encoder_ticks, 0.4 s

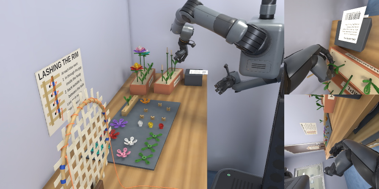R joints -43 15 -10 111 -75 83 -160, 217 -57 941, -34 83 44, 64 55 -53, 50, tips 17 13 124, 27 79 125, 6 80 125, -16 80 121. L joints 115 16 -112 70 -65 39 139, 550 -166 1000, 53 31 -79, 10 90 42, 0, tips 17 -36 107, 24 -53 109, 6 -44 67, -13 -41 60. Torso joints 682. Base. Camera -25 1328 1491, 45 -79 -41, -88 -47 -5
1555,2222,1933,3310,1191,2987,226,50,17,13,124,27,79,125,6,80,125,-16,80,121,3360,2230,772,2848,1303,2494,3629,0,17,-36,107,24,-53,109,6,-44,67,-13,-41,60,682,0,0,2048

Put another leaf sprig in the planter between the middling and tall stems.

1555,2222,1933,3309,1192,2988,225,50,17,13,124,27,79,125,6,81,125,-16,80,121,3327,2269,784,2877,1307,2443,3630,0,17,-39,106,24,-49,107,6,-44,67,-13,-41,60,682,0,0,2048
